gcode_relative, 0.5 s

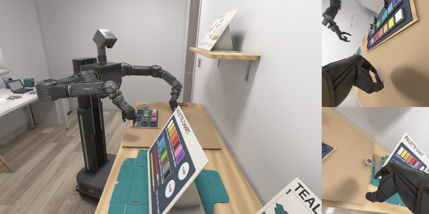R 461 -340 139, 0 0 -100, 100 2 0, 27, tips 12 12 105, 13 66 106, 5 37 62, -9 34 56, -18 33 50. L 596 118 59, 45 -18 -87, 39 92 1, 15, tips 13 -19 104, 12 -56 105, 6 -37 55, -8 -34 50, -18 -34 45. Base. Camera 921 -1113 563, -32 88 -36, 94 35 3

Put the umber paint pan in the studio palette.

T1 G91 G1 X0.0 Y0.0 Z0.0 A0.0 B0.0 C0.0 S26.7
T2 G91 G1 X-105.2 Y-85.9 Z-2.0 A-0.1 B-0.2 C-27.0 S0.2
T2 M100 (middle) 0.1 -0.5 -1.2
T2 M100 (ring) 0.1 -0.9 -1.6
